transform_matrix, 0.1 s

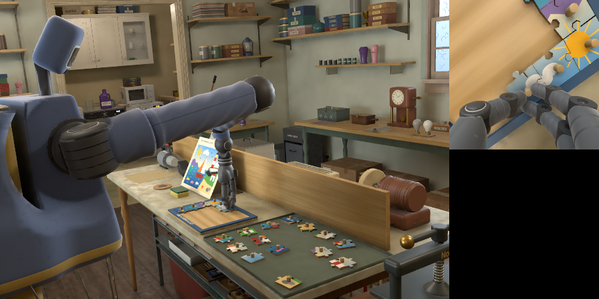R 780 106 40, 1 2 -100, 79 62 2, 0, tips 0 -7 176, 15 19 178, -15 8 177. Base. Camera -372 -1386 656, 60 78 -20, 78 -62 -8
matrix: -0.616 0.788 0.014 0.780 0.788 0.615 0.017 0.106 0.005 0.022 -1.000 0.040; gripper: 0.000; thumb: 0.000 -0.007 0.176; index: 0.015 0.019 0.178; middle: -0.015 0.008 0.177
base: 0.000 0.000 0.000

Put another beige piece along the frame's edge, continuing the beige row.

matrix: -0.616 0.788 0.014 0.780 0.788 0.615 0.017 0.106 0.005 0.022 -1.000 0.037; gripper: 0.003; thumb: 0.000 -0.010 0.176; index: 0.015 0.021 0.178; middle: -0.015 0.011 0.177
